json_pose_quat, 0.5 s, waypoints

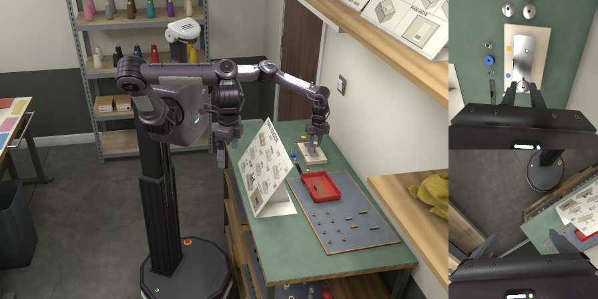R 396 -348 496, 0 0 -100, 0 100 0, 110. L 567 459 93, 0 0 -100, 88 47 0, 28. Base. Camera 792 -1379 1238, -31 78 -55, 93 36 -1
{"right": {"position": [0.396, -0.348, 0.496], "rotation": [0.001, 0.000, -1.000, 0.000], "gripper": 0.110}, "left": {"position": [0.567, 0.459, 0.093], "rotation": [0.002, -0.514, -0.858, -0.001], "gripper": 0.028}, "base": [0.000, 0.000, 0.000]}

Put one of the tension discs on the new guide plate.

{"left": {"position": [0.566, 0.460, 0.082], "gripper": 0.017}}
